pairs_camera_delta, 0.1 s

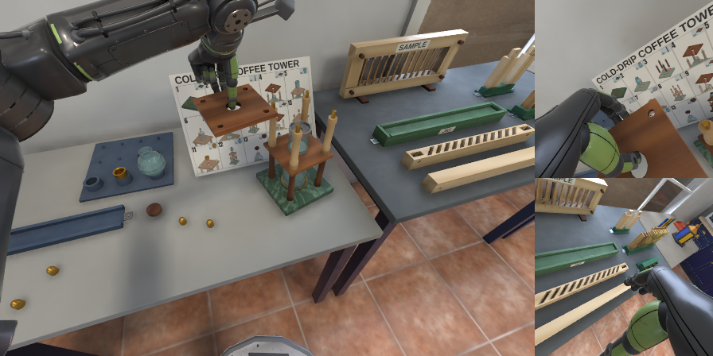R 532 -169 427, 1 66 75, 66 -56 49, 96, tips 15 -12 123, 21 106 124, 4 106 125, -13 107 122, -28 104 102. L -88 -175 522, 0 66 75, 48 66 -58, 46, tips 15 -16 124, 24 -78 125, 6 -78 125, -10 -43 56, -22 -42 51. Base. Camera 1302, 0 -66 -75

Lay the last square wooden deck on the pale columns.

R: position x=+0 y=+0 z=+0 thumb thumb_x=+0 thumb_y=+0 thumb_z=+0 | L: position x=+49 y=-24 z=-8 rotation rx=+0.4 ry=-1.0 rz=-1.1 grip=-15 thumb thumb_x=+1 thumb_y=-15 thumb_z=-2 index index_x=-1 index_y=+8 index_z=-1 middle middle_x=+0 middle_y=+7 middle_z=-1 ring ring_x=+0 ring_y=+0 ring_z=+0 little little_x=+0 little_y=+0 little_z=+0 | base forward=+0 left=+0 turn_left=+0.0
